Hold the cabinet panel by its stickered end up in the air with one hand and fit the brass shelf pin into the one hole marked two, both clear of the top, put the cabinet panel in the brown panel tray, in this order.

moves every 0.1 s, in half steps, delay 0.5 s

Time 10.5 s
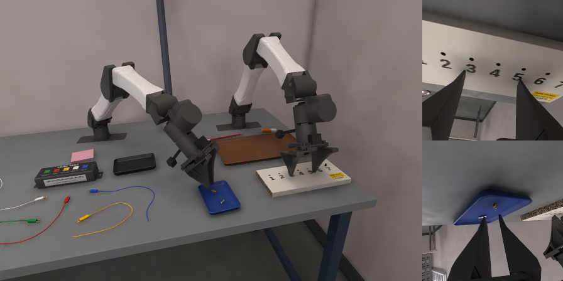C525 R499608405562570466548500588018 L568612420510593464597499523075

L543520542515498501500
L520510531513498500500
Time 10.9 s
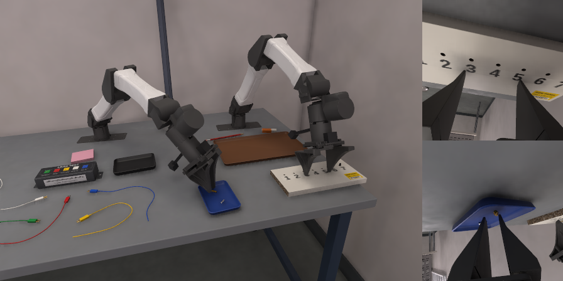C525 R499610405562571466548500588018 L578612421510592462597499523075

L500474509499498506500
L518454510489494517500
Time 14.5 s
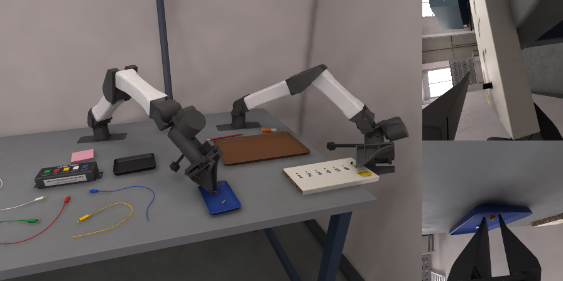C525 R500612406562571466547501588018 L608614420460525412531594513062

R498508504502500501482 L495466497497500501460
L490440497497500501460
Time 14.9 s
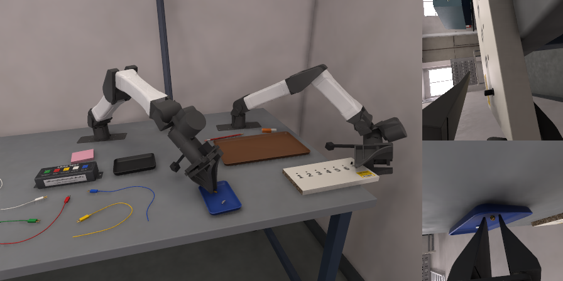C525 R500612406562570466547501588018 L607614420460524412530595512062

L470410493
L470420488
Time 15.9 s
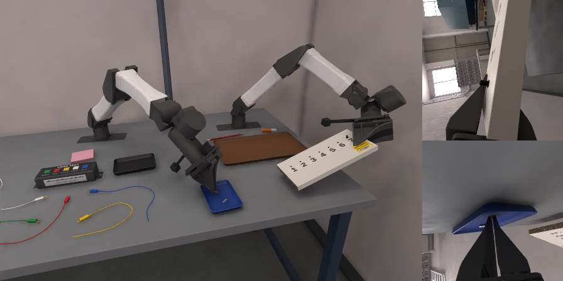C525 R501612405563570466547501588003 L598587417462525411534593512016

hold
hold
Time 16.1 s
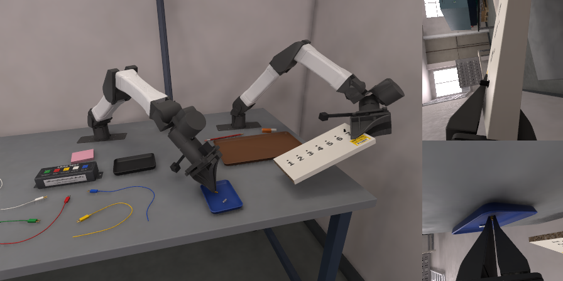C525 R501612405563570466547501588003 L597584417462525411533594511016

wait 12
R497494505
R496480507506502501500
R491474516521510495500
R487474529538518489500
R483474539549524486500
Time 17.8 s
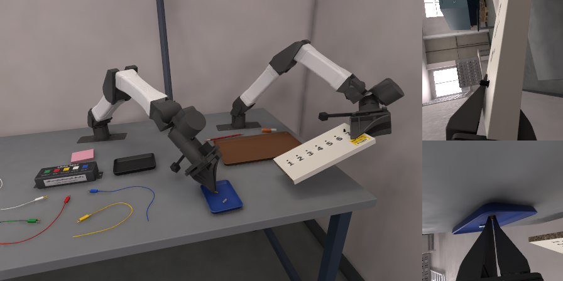C525 R501612405563570466547501588003 L596584417462525411534594511016

R482472538554526484500
R482468538553526486500
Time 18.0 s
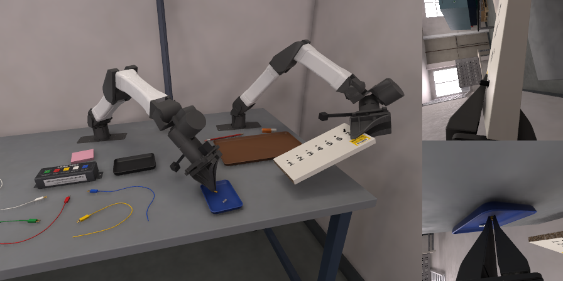C525 R500611405562570466547500588003 L596584417462525411534594511016

R480468537553526486500
R481466535552528487500
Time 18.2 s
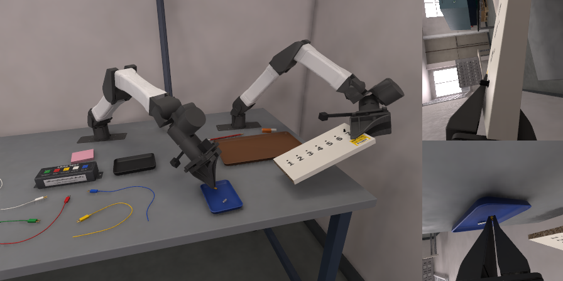C525 R500609407562572469551493586003 L596584417462525411534594511016

R483466536554528488500
R484464534555528491500
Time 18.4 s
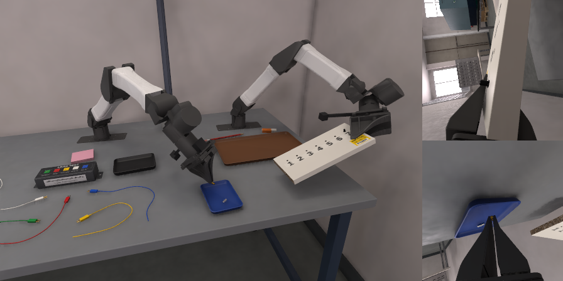C525 R498607411564573476557477579003 L596584417462525411534594511016

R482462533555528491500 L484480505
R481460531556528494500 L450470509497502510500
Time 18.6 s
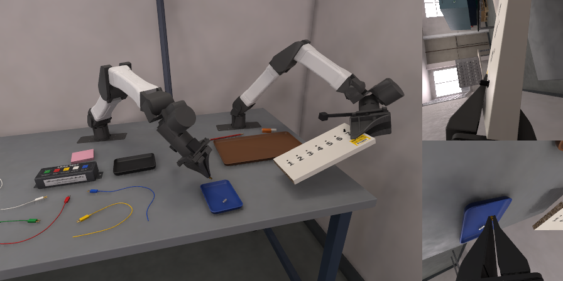C525 R496604414565574483561462569003 L596584417462525411534594511016

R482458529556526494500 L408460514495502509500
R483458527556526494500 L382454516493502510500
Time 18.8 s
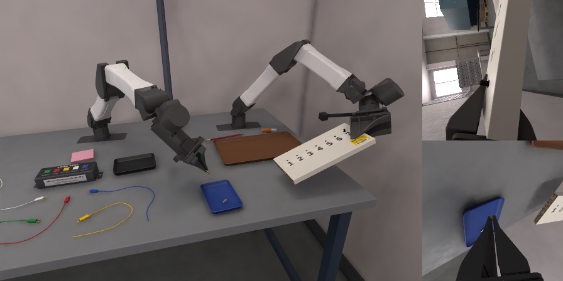C525 R494602417567573489565448556003 L596584417462525411534594511016

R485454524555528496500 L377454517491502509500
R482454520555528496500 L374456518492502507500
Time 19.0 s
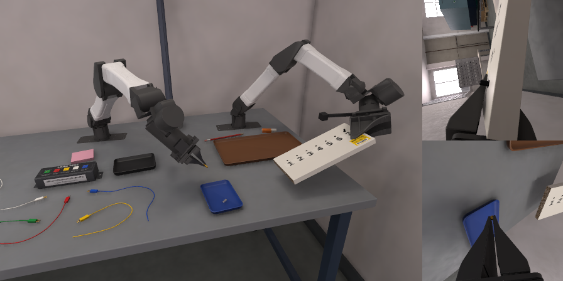C525 R493599420569573496568438539003 L596584417462525411534593511016

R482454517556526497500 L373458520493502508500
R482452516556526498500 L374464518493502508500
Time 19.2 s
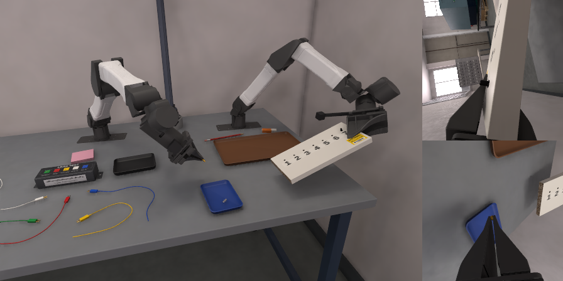C525 R491595423570571503569431522003 L592583417462524411534593511016

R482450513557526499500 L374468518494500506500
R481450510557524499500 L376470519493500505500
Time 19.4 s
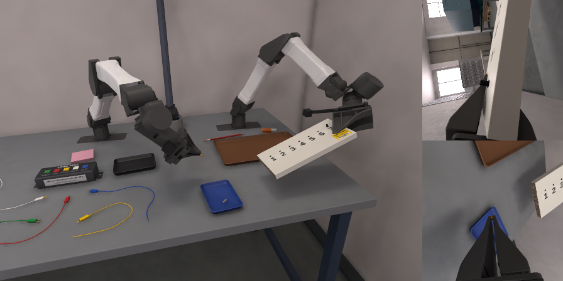C525 R490592425572569509569428503003 L581580418463522410534594509016

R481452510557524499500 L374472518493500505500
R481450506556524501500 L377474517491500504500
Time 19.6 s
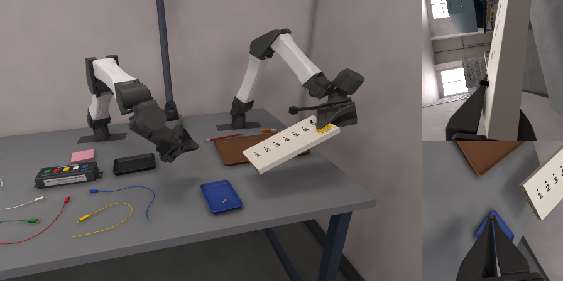C525 R488588427574566514568428484003 L570577420463520409535594507016

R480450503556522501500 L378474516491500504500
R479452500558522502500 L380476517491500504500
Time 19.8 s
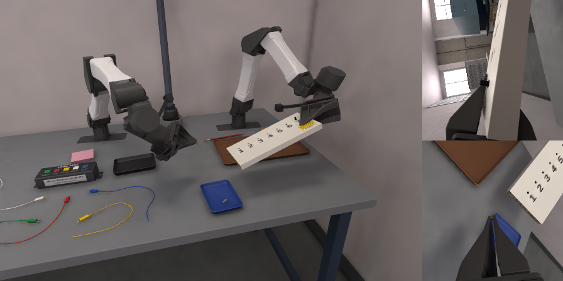C525 R486582428576562520564434462003 L556574422463518409534594505016

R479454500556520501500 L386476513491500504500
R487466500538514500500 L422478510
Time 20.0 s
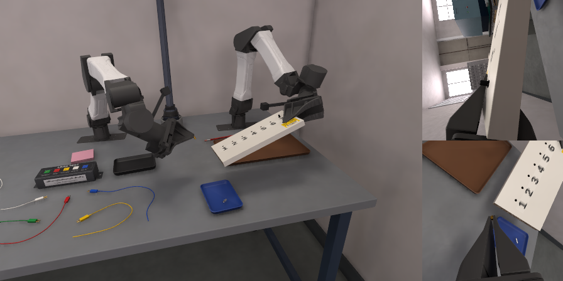C525 R485579429577559524562440449003 L547573423463517409535594503016

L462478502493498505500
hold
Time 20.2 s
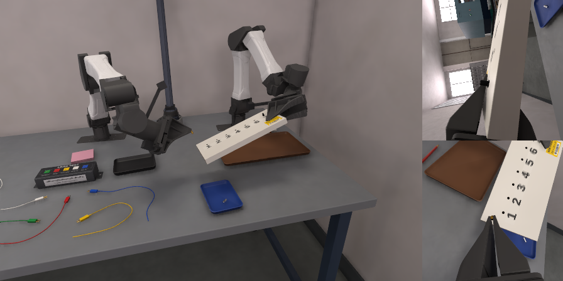C525 R483575429579554528557450435003 L536572425464515408535594502016

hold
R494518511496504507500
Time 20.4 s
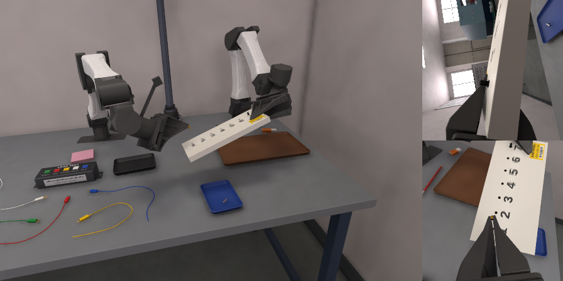C525 R481571429581549532553464423003 L525572426464514408535594501016

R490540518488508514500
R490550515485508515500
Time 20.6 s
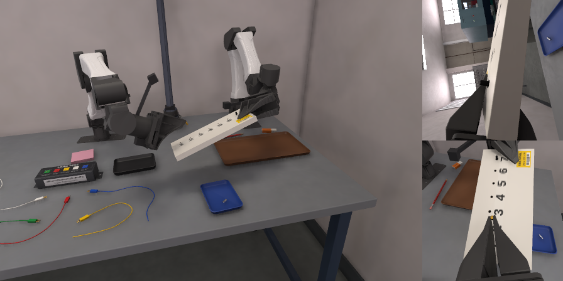C525 R480568428582546534549472417003 L518572428463514408536593500016

R496544512487506511500
R502532505
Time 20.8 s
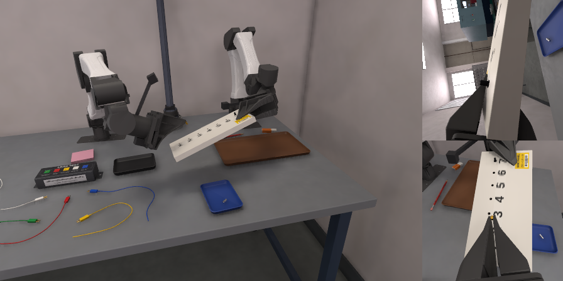C525 R480568428582546534549473417003 L518572427464514408536593501016

R504522502
R503510499
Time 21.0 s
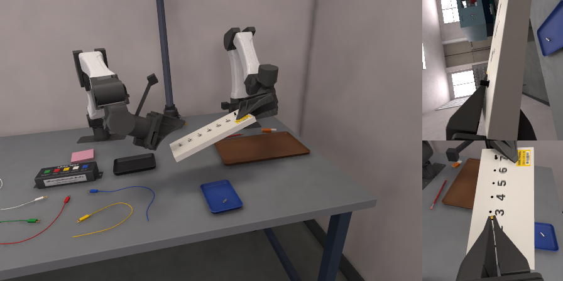C525 R480570430581548532549473417003 L518572428464515408536593501016

R503504499499502502500
hold
